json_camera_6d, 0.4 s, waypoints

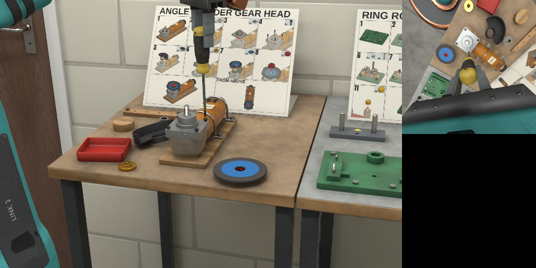R 5 -200 1188, 3 93 38, -53 -31 79, 31. Camera 532, -3 -93 -38
{"arm": {"position": [0.005, -0.200, 1.188], "rotation": [-0.849, 0.221, -0.479, -0.527, -0.308, 0.792], "gripper": 0.031}}

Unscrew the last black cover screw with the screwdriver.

{"arm": {"position": [0.005, -0.193, 1.190], "rotation": [-0.999, 0.038, -0.027, -0.039, -0.380, 0.924], "gripper": 0.022}}
